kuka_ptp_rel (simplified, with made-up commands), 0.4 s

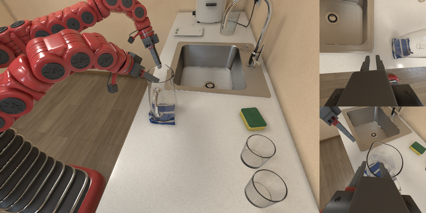R joints -13 29 -13 7 12 -26 -18, 700 313 1053, 34 57 -74, 86 -51 0, 40. L joints 56 32 -10 2 25 -31 -25, 682 506 982, 36 -21 -91, 9 -96 26, 18. Torso joints 652. Camera 866 -160 1418, -20 66 -72, 97 21 -8

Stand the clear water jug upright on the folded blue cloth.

R: PTP_REL {A1 0.27, A2 1.43, A3 0.41, A4 0.55, A5 1.60, A6 -1.92, A7 1.91}
